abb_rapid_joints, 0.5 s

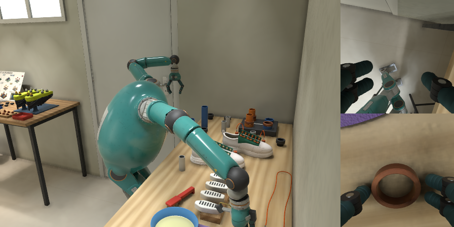R joints 93 105 -125 47 149 -57 -110, 320 -809 22, 13 -9 -99, 61 79 1, 64, tips 0 -41 146, 12 41 147, -12 41 147. L joints 109 140 -75 127 -66 95 -9, 259 478 205, 0 1 -100, 92 -38 0, 57, tips 0 37 145, 12 -37 146, -12 -36 146. Torso joints 401. Base. Camera 31 -1471 710, 9 94 -32, 99 -11 -3
T_ROB_R: MoveAbsJ [93.0,105.3,-125.1,47.1,149.3,-56.5,-109.5], vmax, fine, tool0;
T_ROB_R: g_MoveTo 64.5;
T_ROB_R: Set_thumb [0.0,-41.0,145.6];
T_ROB_R: Set_index [11.5,40.6,146.5];
T_ROB_R: Set_middle [-11.5,40.5,146.5];
T_ROB_L: MoveAbsJ [109.1,140.2,-74.7,127.3,-66.0,94.5,-8.7], vmax, fine, tool0;
T_ROB_L: g_MoveTo 56.9;
T_ROB_L: Set_thumb [0.0,37.5,145.3];
T_ROB_L: Set_index [11.5,-36.8,146.4];
T_ROB_L: Set_middle [-11.5,-36.3,146.5];
Set_torso [401.3];
Set_base [0.0,0.0,0.0];

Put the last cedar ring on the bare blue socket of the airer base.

T_ROB_R: MoveAbsJ [91.9,104.7,-125.3,46.7,150.7,-56.2,-110.1], vmax, fine, tool0;
T_ROB_R: g_MoveTo 66.2;
T_ROB_R: Set_thumb [0.0,-40.0,145.7];
T_ROB_R: Set_index [11.5,39.3,146.8];
T_ROB_R: Set_middle [-11.5,38.8,146.5];
T_ROB_L: MoveAbsJ [109.1,140.3,-74.2,127.5,-65.7,94.9,-8.3], vmax, fine, tool0;
T_ROB_L: g_MoveTo 57.5;
T_ROB_L: Set_thumb [0.0,37.8,145.3];
T_ROB_L: Set_index [11.5,-37.1,146.4];
T_ROB_L: Set_middle [-11.5,-36.7,146.5];
